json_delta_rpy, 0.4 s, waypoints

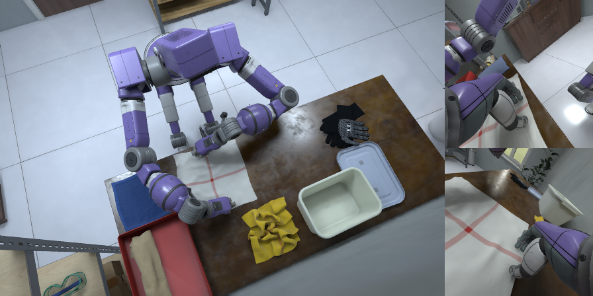R 635 -15 16, 1 2 -100, 5 100 2, 40, tips 15 20 124, 24 74 125, 6 75 125, -10 40 65. L 382 -1 15, 0 -2 -100, 3 100 -2, 36, tips 15 -23 124, 23 -73 125, 7 -74 124, -10 -40 64. Base. Camera 817 -68 1200, -33 11 -94, 33 95 0

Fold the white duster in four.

{"right": {"position": {"x": 0.0, "y": 0.5, "z": -3.7}, "rotation": {"roll": 0.3, "pitch": 0.1, "yaw": 0.0}, "grip": 0.46, "thumb": {"thumb_x": 0.9, "thumb_y": -2.2, "thumb_z": 0.3}, "index": {"index_x": 0.0, "index_y": 2.2, "index_z": 0.1}, "middle": {"middle_x": 0.0, "middle_y": 0.7, "middle_z": 0.1}, "ring": {"ring_x": 0.0, "ring_y": 0.0, "ring_z": 1.0}}, "left": {"position": {"x": -0.2, "y": -0.2, "z": -3.1}, "rotation": {"roll": -0.2, "pitch": 0.1, "yaw": 0.0}, "grip": 0.25, "thumb": {"thumb_x": 0.3, "thumb_y": -7.1, "thumb_z": -0.8}, "index": {"index_x": -0.4, "index_y": 5.4, "index_z": -0.2}, "middle": {"middle_x": 0.0, "middle_y": 4.7, "middle_z": 0.7}, "ring": {"ring_x": -0.1, "ring_y": 0.0, "ring_z": -4.7}}, "base": {"forward": -0.2, "left": 0.0, "turn_left": 0.0}}
